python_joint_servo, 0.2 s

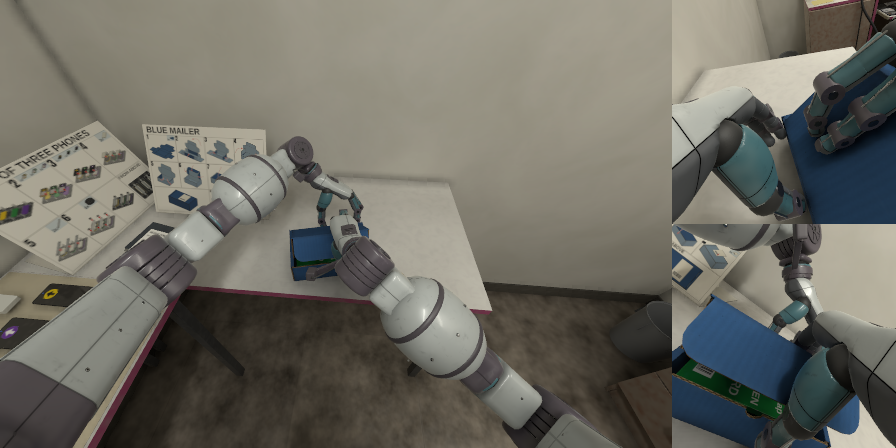R joints 37 24 -41 127 -9 -81 45, 621 -29 94, 34 2 -94, 94 6 34, 116, tips 23 -8 153, 29 127 154, 6 129 155. L joints 76 18 -54 66 89 -82 -39, 742 -32 61, -34 -3 -94, -16 99 2, 81, tips 22 -8 153, 30 -109 155, 6 -108 155. Torso joints 503. Base. Head -2 47. Camera 180 -3 652, 69 -2 -73, -3 -100 0
right.servo_j([0.638, 0.420, -0.719, 2.221, -0.151, -1.405, 0.779])
right.gripper.move(0.116)
right.move_thumb(0.023, -0.008, 0.153)
right.move_index(0.029, 0.127, 0.154)
right.move_middle(0.006, 0.129, 0.155)
left.servo_j([1.318, 0.309, -0.950, 1.155, 1.545, -1.424, -0.679])
left.gripper.move(0.081)
left.move_thumb(0.022, -0.008, 0.153)
left.move_index(0.030, -0.109, 0.155)
left.move_middle(0.006, -0.108, 0.155)
torso.move(0.503)
base.move(0.000, 0.000, 0.000)
head.move(-0.034, 0.815)

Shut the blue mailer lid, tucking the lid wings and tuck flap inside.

right.servo_j([0.690, 0.402, -0.706, 2.168, -0.058, -1.456, 0.754])
right.gripper.move(0.113)
right.move_thumb(0.023, -0.007, 0.153)
right.move_index(0.030, 0.129, 0.153)
right.move_middle(0.005, 0.129, 0.155)
left.servo_j([1.317, 0.307, -0.951, 1.149, 1.546, -1.425, -0.684])
left.gripper.move(0.080)
head.move(-0.034, 0.814)
